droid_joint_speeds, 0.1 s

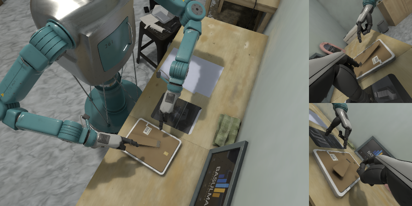R joints -26 53 18 128 59 -34 -8, 418 -329 63, 31 14 -94, 85 40 34, 0, tips 33 78 94, 28 110 121, 6 40 64. L joints 78 14 -91 88 64 -34 5, 483 -115 49, 6 -20 -98, -28 94 -21, 70, tips 15 12 123, 15 -104 124, 6 -43 75. Torso joints 234. Camera 683 -482 942, -27 40 -88, 83 56 -1

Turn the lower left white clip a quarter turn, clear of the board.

[0.16, -0.33, -0.34, 0.46, -0.42, -0.45, 0.10, 1.00, 0.000, 0.000, 0.000, 0.000, 0.000, 0.000, 0.000, 0.000, 0.000, 0.00, 0.00, 0.00, -0.01, 0.01, 0.01, -0.01, 0.26, 0.000, 0.000, 0.000, 0.000, 0.000, 0.000, 0.000, 0.000, 0.000, 0.002]
